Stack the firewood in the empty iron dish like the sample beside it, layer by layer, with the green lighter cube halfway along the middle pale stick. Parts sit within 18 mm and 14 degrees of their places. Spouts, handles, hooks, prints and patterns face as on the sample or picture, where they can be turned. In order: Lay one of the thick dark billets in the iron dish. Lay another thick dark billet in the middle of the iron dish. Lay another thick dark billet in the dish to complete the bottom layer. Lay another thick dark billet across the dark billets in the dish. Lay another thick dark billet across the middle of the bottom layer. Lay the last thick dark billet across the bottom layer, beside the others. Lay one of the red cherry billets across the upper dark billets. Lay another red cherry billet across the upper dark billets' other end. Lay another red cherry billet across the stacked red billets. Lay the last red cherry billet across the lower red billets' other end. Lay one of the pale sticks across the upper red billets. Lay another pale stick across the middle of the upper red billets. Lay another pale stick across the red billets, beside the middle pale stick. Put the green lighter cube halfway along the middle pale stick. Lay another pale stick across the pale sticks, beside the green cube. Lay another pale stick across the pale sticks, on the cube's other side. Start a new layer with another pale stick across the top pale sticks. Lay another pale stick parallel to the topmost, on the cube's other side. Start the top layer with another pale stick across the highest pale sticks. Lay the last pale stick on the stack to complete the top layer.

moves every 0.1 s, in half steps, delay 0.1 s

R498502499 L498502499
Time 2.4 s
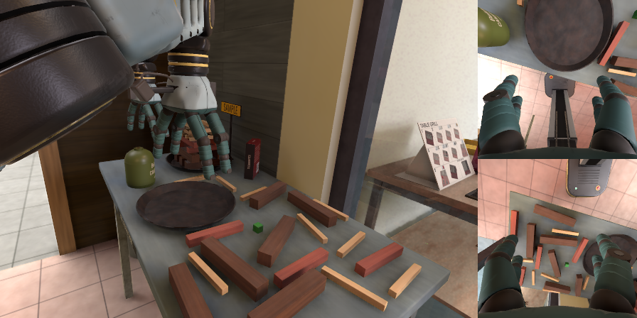C519 R484541353500600500424500564112t519434631i519566631m481566631r481434631e475504279 L438550441500600500576500435112t519566631i519434631m481434631r481566631e363507450

B503503500
B511512500
R497500501 B522523500
L495504509 B531533499
B537539499
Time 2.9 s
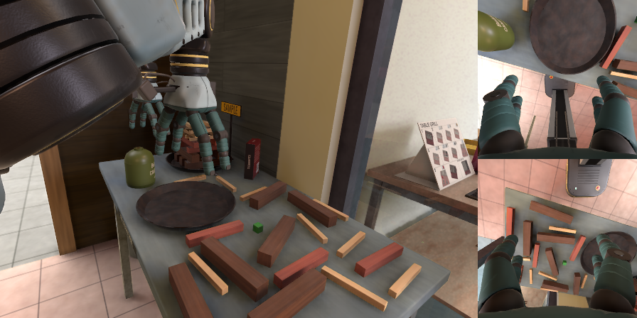C519 R483541363500600500424500564112t519434631i519566631m481566631r481434631e474503291 L436550451500600500576500435112t519566631i519434631m481434631r481566631e361507462

B540542499
B539541500
B534536500
B527528500
B517518499
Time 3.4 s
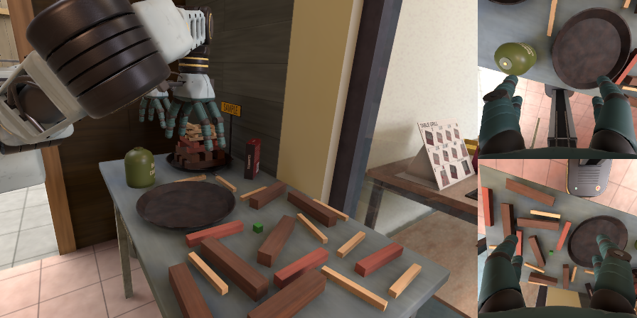C519 R480540392500600499424500565112t519434631i519566631m481566631r481434631e471504318 L433550480500600499576500435112t519566631i519434631m481434631r481566631e359507489

B507507500
hold
hold
hold
hold
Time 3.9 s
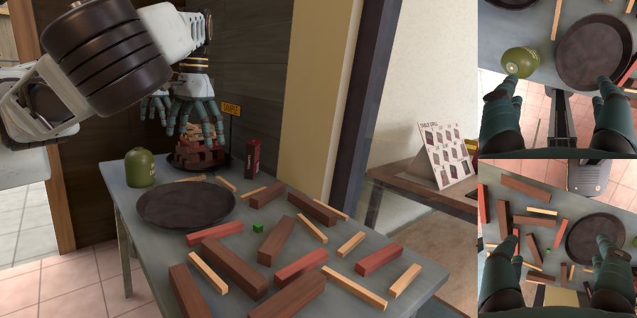C519 R480541393500600500424500565112t519434631i519566631m481566631r481434631e471504320 L433550481500600500576500435112t519566631i519434631m481434631r481566631e358507492

hold
hold
hold
hold
hold
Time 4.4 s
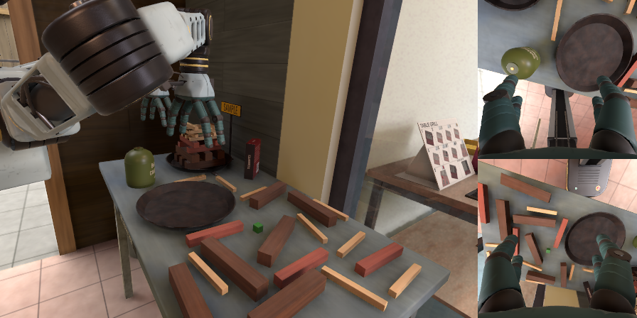C519 R480541394500600500424500565112t519434631i519566631m481566631r481434631e471504320 L433550482500600500576500435112t519566631i519434631m481434631r481566631e358507492

R500502500t500501500i500499500m500499500r500501500 Lt500499500i500501500m500501500r500499500
R509508499t500512500i500488500m500488500r500512500 L494498506500496500500t500488500i500512500m500512500r500488500
R523518495500502500500 L487492515500488500500
R547536492500504500500t500511499i500489499m500489499r500511499 L478482531500478500500t500489500i500511500m500511500r500489500
R569552486500506500500t500511499i500490499m500490499r500510499 L469474547500468500500t500489500i500511500m500511500r500489500
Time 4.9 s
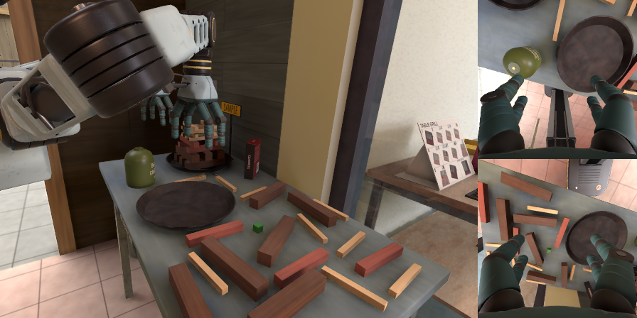C519 R483543393499600500424500565092t519446631i519554631m481554631r481446631e471505320 L432549484500600500580500439092t519554631i519445631m481445631r481555631e357507492

R590568480500506500500t500512500i500489500m500489500r500511500 L463468560500458500500t500489500i500511500m500511500r500489500
R599578472501508498500t500513500i500488500m500488500r500512500 L458464567500454500500t500489500i500511500m500511500r500489500
R604586463499508497500t500513500i500488500m500488500r500512500 L455462570500450500500t500489500i500511500m500511500r500489500
R602588456499508497500t500506500i500488500m500488500r500512500 L455462572500450500500t500489500i500511500m500511500r500489500
R597590451499508497500t500505500i500495500m500495500r500505500 L453462571502450501500t500490500i500511500m500511500r500489500
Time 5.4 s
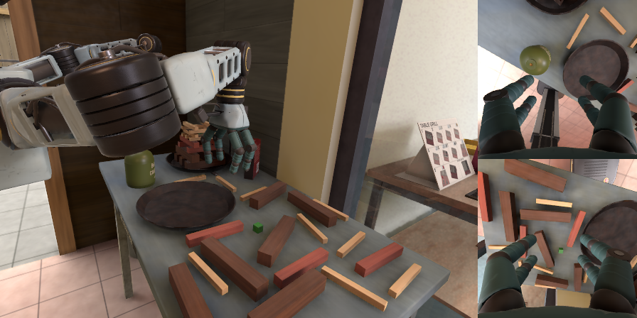C519 R503558388499600500428499569057t519464631i519538631m481538631r481462631e474518319 L424542497500600499595500467059t519537631i519461632m481461632r481539632e350504495

R593590445499508497500t500503500i500495500m500495500r500505500e504620499 L455464572502450501500t500495500i500504500m500504500r500495500
R587594437499508497500t500504500i500495500m500495500r500505500e497622501 L453466571502450501500t500497500i500505500m500505500r500495500
R580596431499508497500t500509499i500486498m500486498r500514498e490592497 L455466572500450500500t500497499i500505499m500505499r500495499
R574598423499510497500t500503500i500496500m500496500r500504500e484568491 L452468573500450500500t500493498i500510498m500510498r500490498
R570596417499510497500t500498500i500502500m500502500r500498500e481554488 L453468571500450500500t500500499i500501500m500501500r500499500
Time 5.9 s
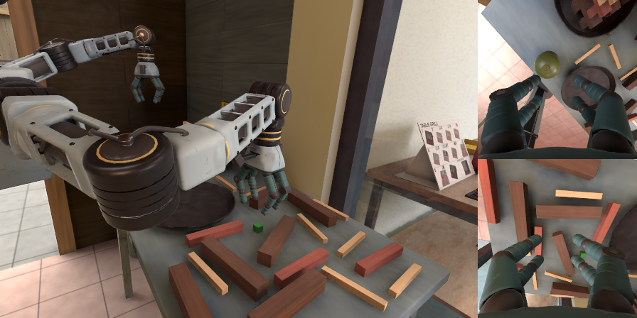C519 R521577376498600501431498573039t519472631i519527630m481527630r481473630e474538318 L416534512500600499600500502041t519528631i519471631m481471631r481529631e344502495

R565596413499508497500 L453470571500450500500t500502500i500499500m500499500
R558598414497508497500 L455472572502450501500
R549596417497508497500 L455476572502450501500
R540592425 L455482570501450503500t500501501
R526578443499504497500 L456488566500452500500
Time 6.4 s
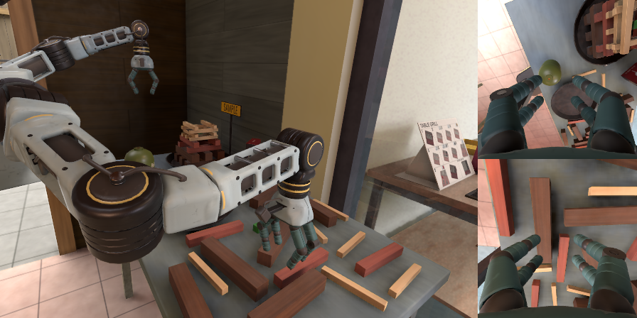C519 R533596359499600500436499576048t519468631i519532631m481532631r481468631e470547316 L407528527500600499593500537044t519530631i519470631m481470631r481530631e343501495

R516558463 L460496561500458500500
R506536481 L469508547502468501500
L478518531502478501500
L487518515
R501502498
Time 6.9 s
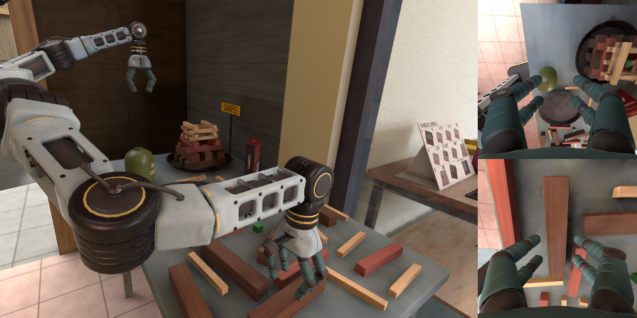C519 R535603354499600500436500577048t519468631i519532631m481532631r481468631e469549316 L401529536500600500582500557045t519531631i519470631m481470631r481530631e342501495

hold
L498502499
hold
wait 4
R496500499 L495502496
hold
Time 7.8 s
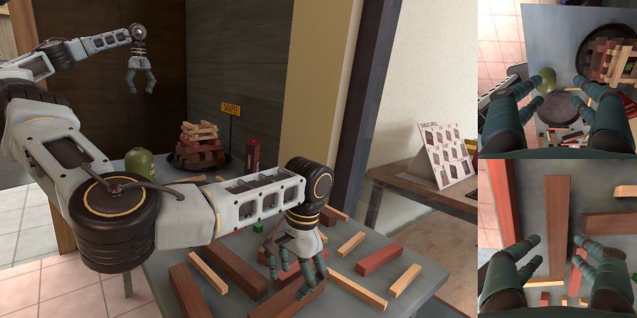C519 R535603354500600500436500577048t519468631i519532631m481532631r481468631e469549316 L401530537500600500582500557045t519531631i519470631m481470631r481530631e342502496

hold
hold
hold
R501508503
R506514506
R510528509
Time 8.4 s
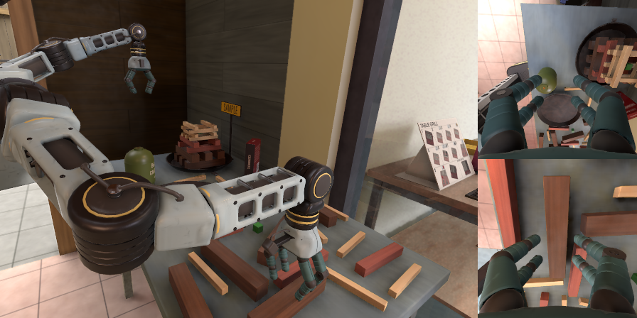C519 R535604354500600500436500577048t519468631i519532631m481532631r481468631e469549316 L401530536500600500582500557045t519531631i519470631m481470631r481530631e342502496

R508540509
R505546506
R501546503
R500540500
R498530499
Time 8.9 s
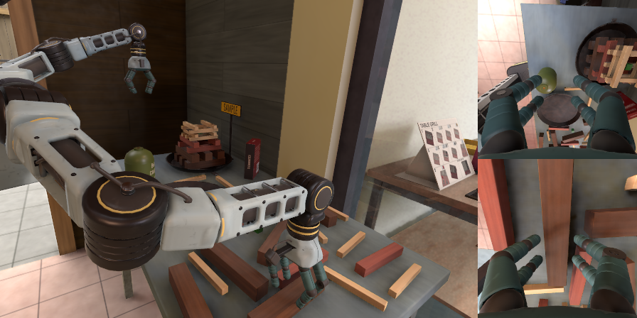C519 R537612356499600500436500577048t519468631i519532631m481532631r481468631e470551319 L401530536500600500582500557045t519531631i519470631m481470631r481530631e342502496

R498520499
hold
hold
hold
hold
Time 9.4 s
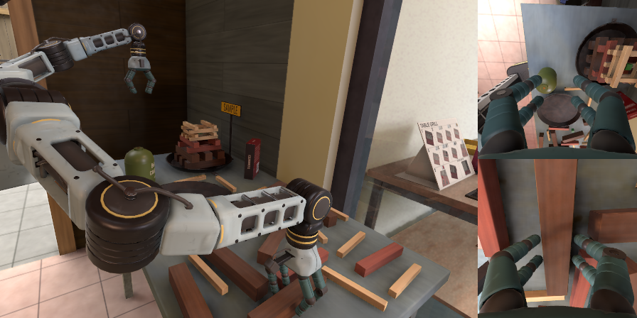C519 R537615356500600500436500577048t519468631i519532631m481532631r481468631e470552319 L401530536500600500582500557045t519531631i519470631m481470631r481530631e342502496

R498502499t500505500i500495500m500495500r500505500
hold
Rt500505500i500495500m500495500r500505500
Rt500505500i500495500m500495500r500505500
Rt500499500i500495500m500495500r500505500
Rt500500501i500499500m500499500r500501500
Rt500509497i500486496m500486496r500514496
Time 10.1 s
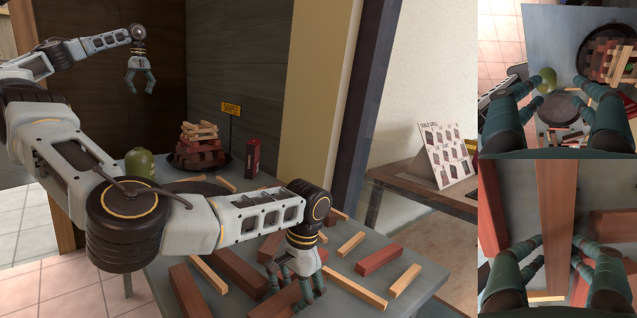C519 R537615356500600500436500577038t519473631i519526631m481526631r481473631e470552319 L401530536500600500582500557045t519531631i519470631m481470631r481530631e342502496

R499500497t500519494i500473490m500473490r500528490
R498486499t500525490i500464483m500464483r500537483
R497466501t500523491i500464483m500464483
R491436508
R481414519500502500500
R465402544e499478489
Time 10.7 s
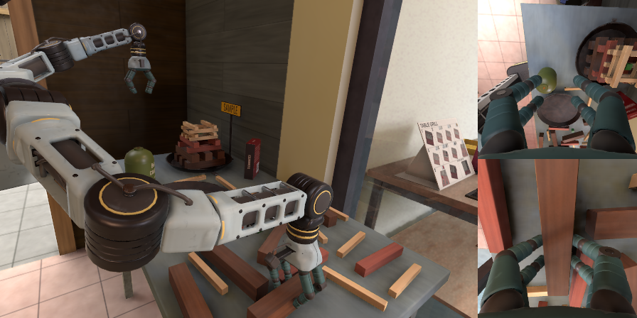C519 R536609357500600500436500577033t519476630i519525631m481525631r481476631e470548318 L401530536500600500582500557045t519531631i519470631m481470631r481531631e342502496

R447404567500502500500
R433420586500502500500
R423436599
R416454608500502500500
R412466613501504503500e525484529
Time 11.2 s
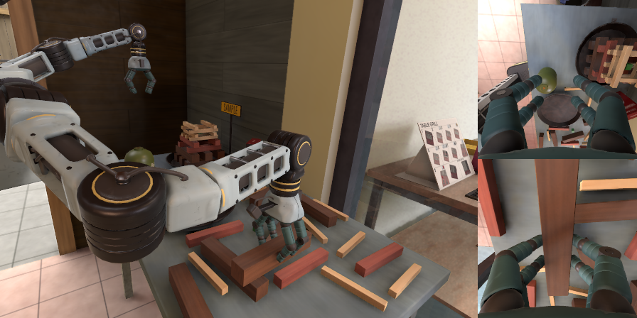C519 R525592372501600500438501578033t519476630i519525631m481525631r481476631e472545318 L401530536500600500582500557045t519531631i519470631m481470631r481531631e342502496

R410478614e524512543
R409486616501504503500e524534558
R410492619e525536567
R410496621502502501500e526534577
R410500621502502501500e525528581
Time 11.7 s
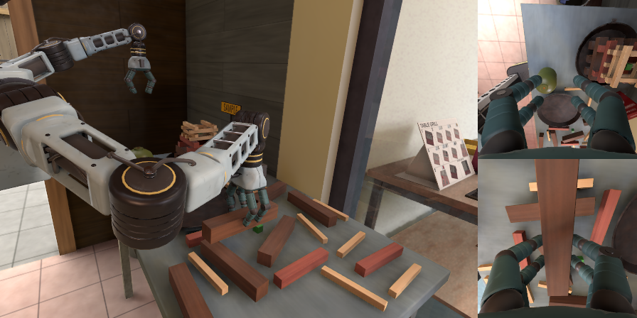C519 R508589395500600499440501580033t519476630i519525631m481525631r481476631e477549329 L401530536500600500582500557045t519531631i519470631m481470631r481530631e341502496

R408504620502504501500e524522589
R409508618e521520594
R410512619e515522601
R410516619502502501500e508526609
R410518619e503520612
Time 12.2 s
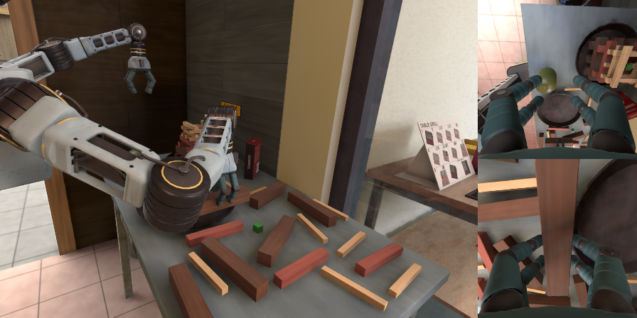C519 R491590419500600499441500581033t519476630i519525631m481525631r481476631e481554348 L401530537500600500582500557045t519531631i519470631m481470631r481530631e341502496

R410520619502504501500e494520613
R411524617e484520617
R411526617503504499500
R412530615
R412534615503502499500
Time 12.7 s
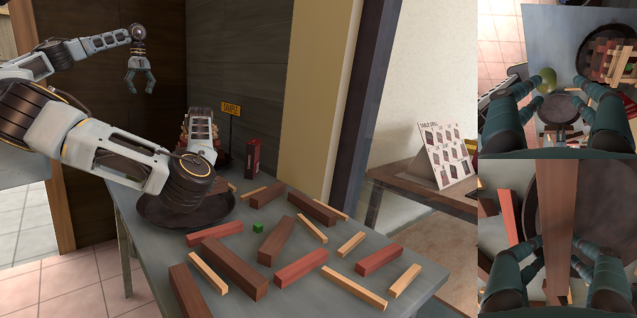C519 R473595443500600499444500583033t519476630i519525631m481525631r481476631e478559372 L401530537500600500582500557045t519531631i519470631m481470631r481530631e341502496

R413540611502502501500
R417544606502502501500
R426548596
R444546573503502499500
R462540547
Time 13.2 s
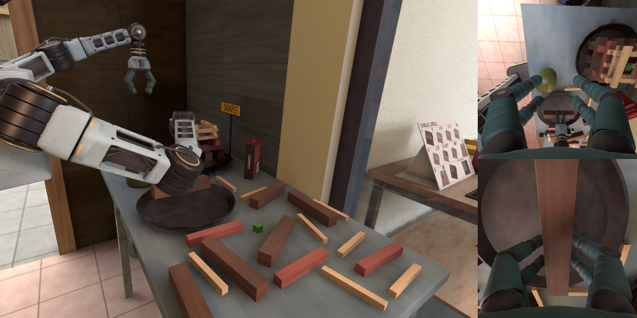C519 R457604465499600499445501583033t519476630i519525631m481525631r481476631e467561392 L401530537500600500582500557045t519531631i519470631m481470631r481531631e341502496

R480526523
R491514508
hold
hold
hold
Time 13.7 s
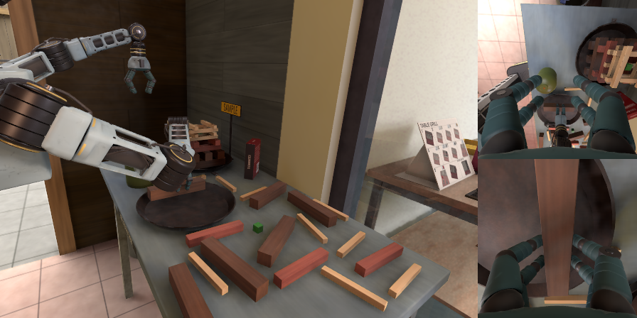C519 R454608470500600500445500584033t519476630i519525631m481525631r481476631e465562395 L401530537500600500582500557045t519531631i519470631m481470631r481531631e341502496

R499508497
R499516496
R501524496
R501526496t500521492i500464482m500464482
R501524498
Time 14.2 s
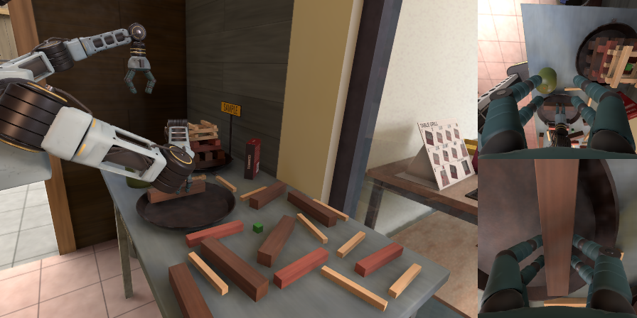C519 R454611470500600500445500584033t519476630i519525631m481525631r481476631e465563394 L401530537500600500582500557045t519531631i519470631m481470631r481530631e341502496

R499520497
hold
R499506497
hold
hold
R498502499t500511497i500481494m500481494r500519494
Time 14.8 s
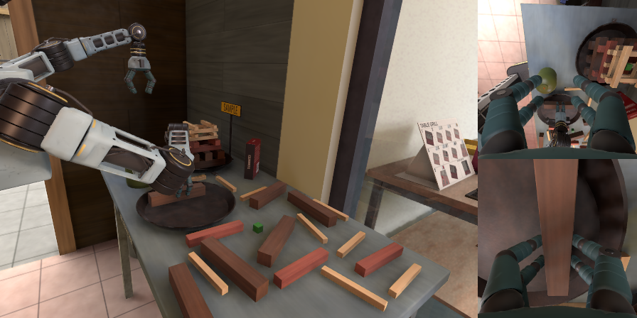C519 R454613469500600500445500584033t519476630i519525631m481525631r481476631e464563394 L401530537500600500582500557045t519531631i519470631m481470631r481530631e341502496

R498504499t500501500i500501500m500501500r500501500
Rt500498500i500502500m500502500r500498500
Rt500496500i500504500m500504500r500496500
Rt500494500i500505500m500505500r500494500
R499500497t500494500i500505500m500505500r500494500
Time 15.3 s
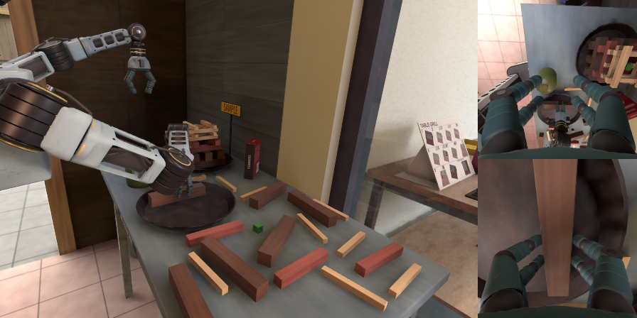C519 R454614470500600500445500584042t519471630i519529631m481529631r481471631e464564394 L401530537500600500582500557045t519531631i519470631m481470631r481530631e341502496

R499486497t500497501r500496500
R499466496500498500500
R503444484500494500500
R508428467500488500500
R516422434500478500500
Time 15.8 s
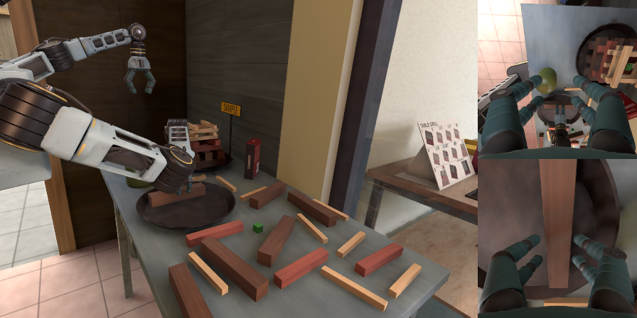C519 R454606468500600500443500582048t519468631i519532631m481532631r481468631e467562393 L401530537500600500582500557045t519531631i519470631m481470631r481530631e341502496

R526426403500466500500
R532440378498456499500e563478398
R537454363498452499500e567464380
R537468356497450501500
R535476354497448501500
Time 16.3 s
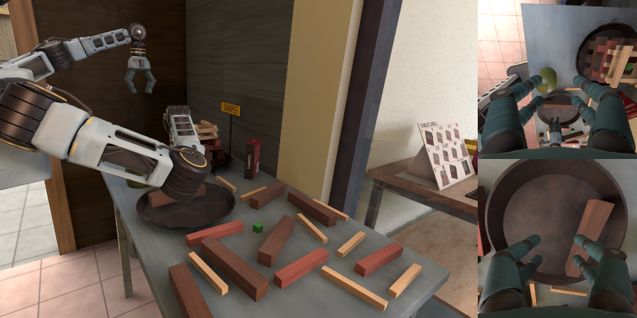C519 R461594445501600501422500563048t519468631i519532631m481532631r481468631e479557372 L401530537500600500582500557045t519531631i519470631m481470631r481530631e341502496

R535484354497448501500
R536490352497446501500
R536494352496446501500
R536498352496448501500
R537500354498448499500
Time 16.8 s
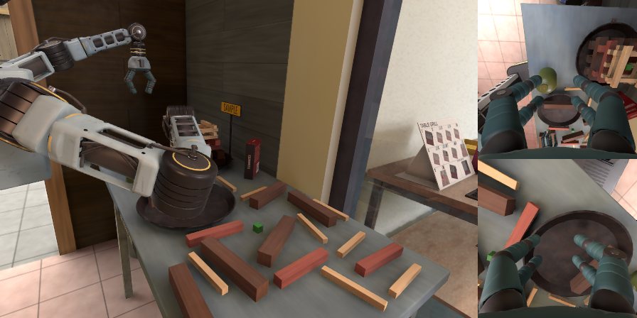C519 R468592416500600501405500531048t519468631i519532631m481532631r481468631e482547341 L401530537500600500582500557045t519531631i519470631m481470631r481531631e341502496

R537504354498448499500
R535506354498446499500
R535508354498448499500
R535512354498448499500
R537516356498448499500
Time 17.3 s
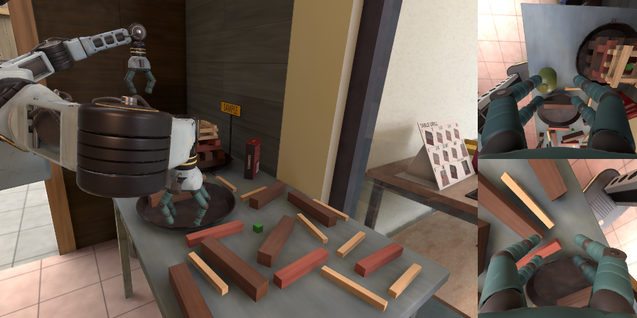C519 R475593386500600501400500494048t519468631i519532631m481532631r481468631e469520312 L401530536500600500582500557045t519531631i519470631m481470631r481530631e342502496

R537520354498448499500
R537524356498448499500
R535530362498452499500
R531536374498456499500
R524538403498466499500
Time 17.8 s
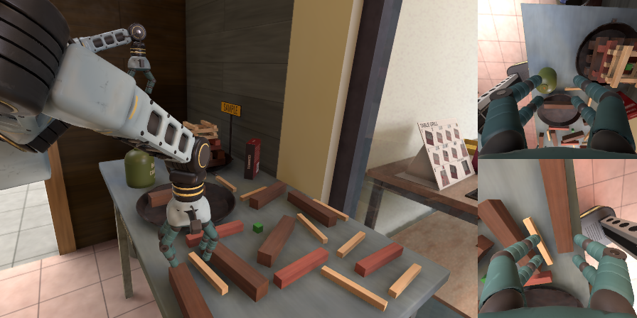C519 R483598358500600500408500461048t519468631i519532631m481532631r481468631e451501304 L401530536500600500582500557045t519531631i519470631m481470631r481530631e342502496

R516536436498476499500
R506526466
hold
hold
R499502497
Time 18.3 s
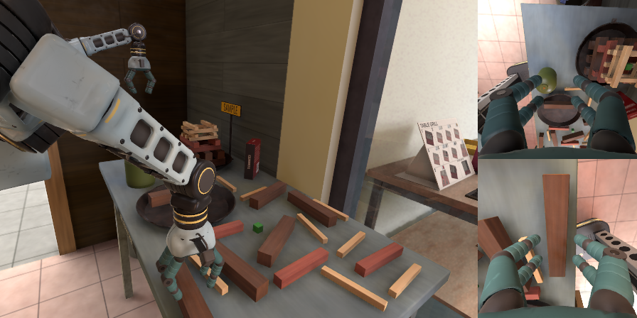C519 R485603350500600500413500451048t519468631i519532631m481532631r481468631e449499303 L401530536500600500582500557045t519531631i519470631m481470631r481530631e342502496

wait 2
R500514500
R500528500
R499548502
R499558502
R498556499
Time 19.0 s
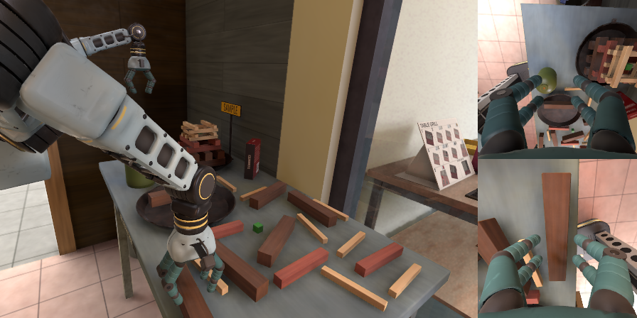C519 R485608350500600499413499451048t519468631i519532631m481532631r481468631e454502304 L401530536500600500582500557045t519531631i519470631m481470631r481530631e342502496

R498544499
R498526499
hold
hold
hold
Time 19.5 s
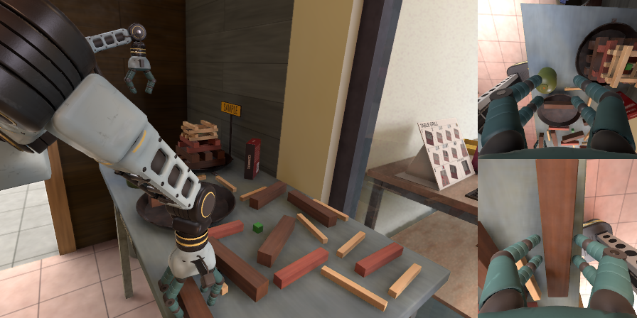C519 R485615350500600499413500451048t519468631i519532631m481532631r481468631e457505305 L401530536500600500582500557045t519531631i519470631m481470631r481530631e342502496

R498502499t500505500i500495500m500495500r500505500
R498504499
Rt500505500r500505500
Rt500505500i500496500m500495500r500505500
Rt500506500i500496500m500495500r500505500
Rt500501500i500501500m500499500r500505500
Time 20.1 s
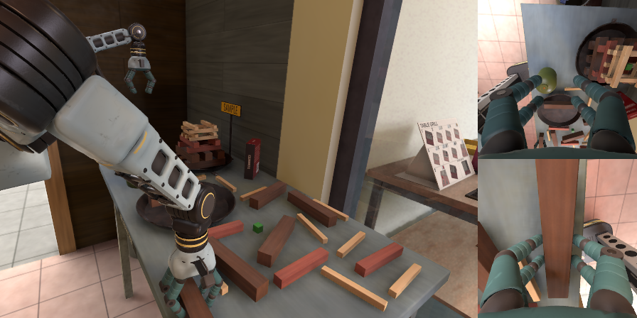C519 R485615350500600499413500451037t519474631i519527631m481527631r481473631e457505305 L401530536500600500582500557045t519531631i519470631m481470631r481531631e342502496

Rt500505499i500493499m500493499r500507499
R499498497t500515495i500478493m500479493r500521493e494502494
R497486497t500523491i500466486m500466486r500532486
R497468501500498500500t500525489i500463483m500463482r500536482
R496446513500492500500t500524490r500535483
R492426531500486500500r500534483
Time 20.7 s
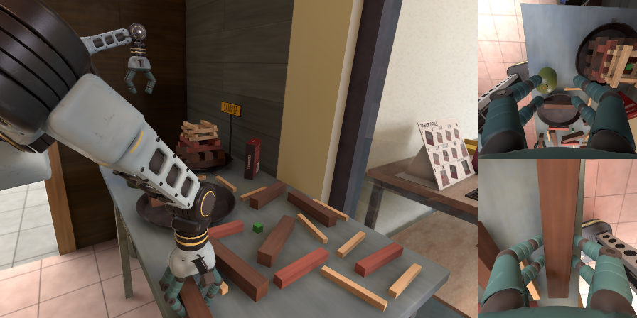C519 R485612350500600499413500451033t519477630i519526631m481526631r481477631e454504304 L401530536500600500582500557045t519531631i519470631m481470631r481530631e342502496

R486424558502474501500t500523491
R481432582502464501500
R477446600500454500500
R475460607500450500500
R474472609500450500500
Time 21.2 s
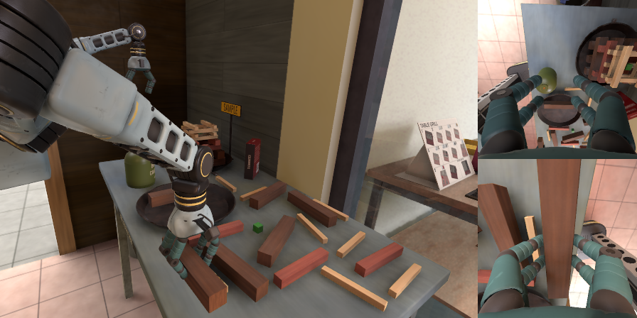C519 R482598365500600499426499433033t519477630i519526631m481526631r481477631e457506305 L401530536500600500582500557045t519531631i519470631m481470631r481530631e342502496

R474482609502450501500
R474488611502450501500
R474492611503450499500
R474496611503450499500
R474498611502450501500
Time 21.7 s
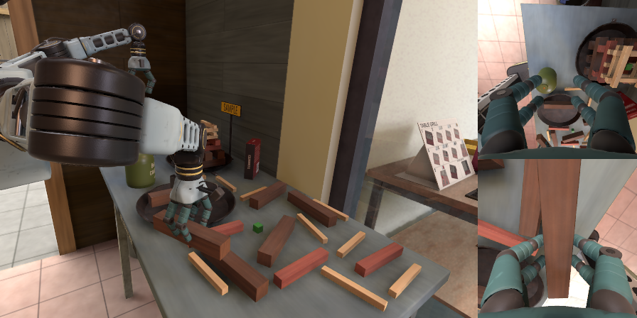C519 R477595387500600499454499411033t519477630i519526631m481526631r481477631e472524315 L401530536500600500582500557045t519531631i519470631m481470631r481530631e342502496

R474502611502450501500
R473504613502450501500e541612609
R473506613503450499500e531594616
R471508613501450498500
R472510611501450498500
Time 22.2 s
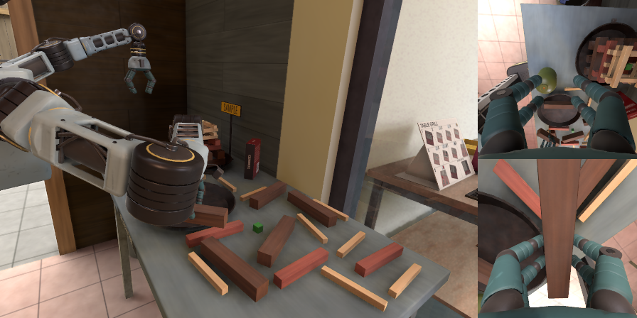C519 R473595410500600500488500401033t519477630i519526631m481526631r481477631e481547337 L401530537500600500582500557045t519531631i519470631m481470631r481531631e341502496

R472514611500450500500
R472516611502448501500
R474520611502448501500
R474524611503448499500
R474528609503450499500
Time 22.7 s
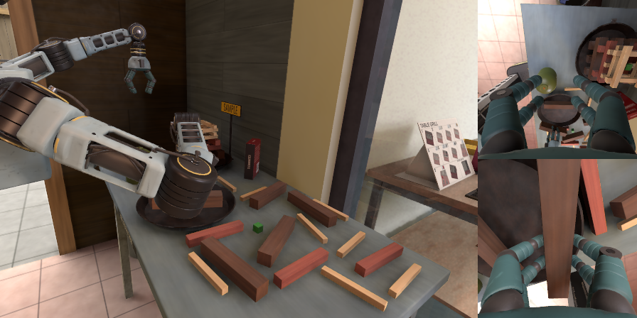C519 R468598433499600499524499403033t519477630i519526631m481526631r481477631e481556362 L401530537500600500582500557045t519531631i519470631m481470631r481531631e341502496

R475534605503452499500
R476538597503456499500
R483540574503466499500
R489538549503476499500
R495528524
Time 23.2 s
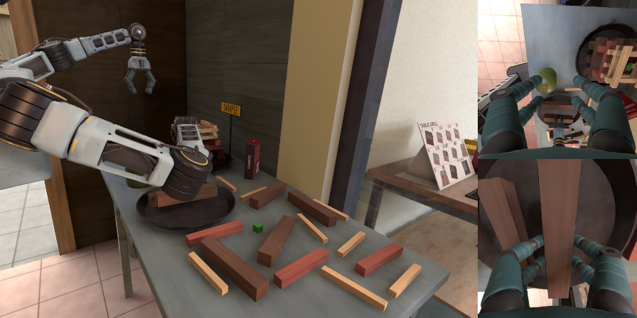C519 R464605453500600499552499415033t519477630i519526631m481526631r481477631e476558379 L401530537500600500582500557045t519531631i519470631m481470631r481531631e341502496

hold
hold
R498502499502500501500
hold
hold
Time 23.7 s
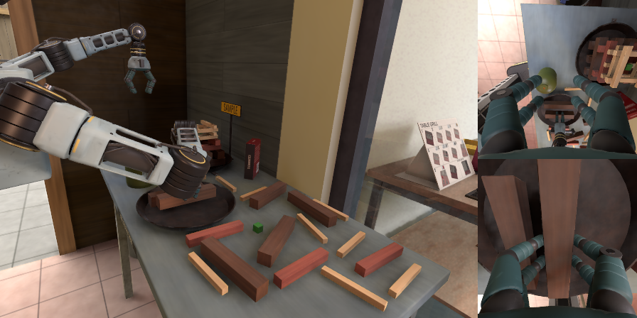C519 R463608455500600500555500417033t519477630i519526631m481526631r481477631e475558380 L401530537500600500582500557045t519531631i519470631m481470631r481530631e341502496

R500508500
R500516500
R500524500
R498526499
R498524499
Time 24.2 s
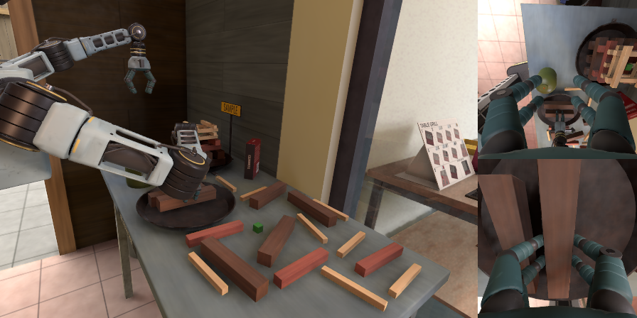C519 R463611456500600500555500417033t519477630i519526631m481526631r481477631e475559380 L401530537500600500582500557045t519531631i519470631m481470631r481530631e341502496

R499518497
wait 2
R501502498
hold
Rt500522492i500463482
hold
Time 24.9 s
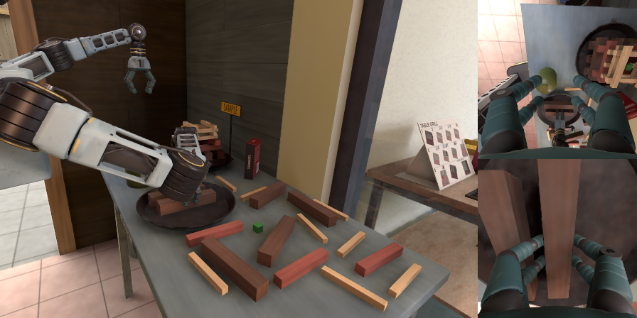C519 R463614456500600500555500417033t519477631i519526631m481526631r481477631e474560380 L401530537500600500582500557045t519531631i519470631m481470631r481531631e341502496

R498502499t500511497i500480494m500480494r500518494
Rt500501500i500501500m500501500r500501500
R499504497t500498500i500502500m500502500r500498500
Rt500497500i500504500m500504500r500496500
Rt500493500i500506500m500506500r500493500
Rt500492500i500506500r500493500
R498494499t500495500i500502500m500502500r500496500
